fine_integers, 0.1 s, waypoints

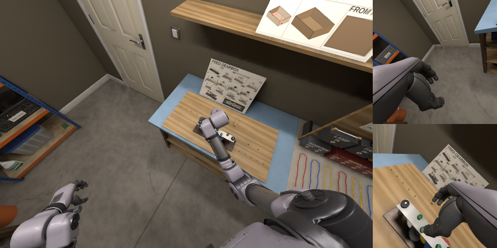R 476 -364 187, 0 0 -100, 72 -70 0, 62, tips 15 8 124, 24 85 125, 5 86 125, -11 40 66, -27 38 59. L 441 390 207, 0 0 -100, -100 0 0, 44, tips 15 -18 124, 23 -76 126, 5 -76 125, -13 -76 122, -34 -77 109. Base. Head -29 62. Camera 216 -31 871, 41 -23 -88, -49 -87 0
47559,-36396,18699,-28899,-12221,-7,6227,1480,831,12430,2400,8538,12521,500,8578,12531,-1131,4003,6574,-2707,3773,5936,44069,38965,20656,-22204,22217,21,4369,1477,-1754,12429,2314,-7643,12563,500,-7604,12515,-1339,-7622,12175,-3432,-7688,10948,0,0,0,-5117,10810

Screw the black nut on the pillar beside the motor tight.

45380,-38182,19961,-25157,-18728,-94,6257,1488,810,12429,2416,8554,12521,500,8594,12534,-1137,4002,6584,-2718,3777,5899,44113,38923,20611,-22241,22173,62,4394,1440,-1689,12414,2351,-7635,12566,500,-7599,12519,-1364,-7603,12172,-3469,-7664,10949,4,-4,0,-5104,10789
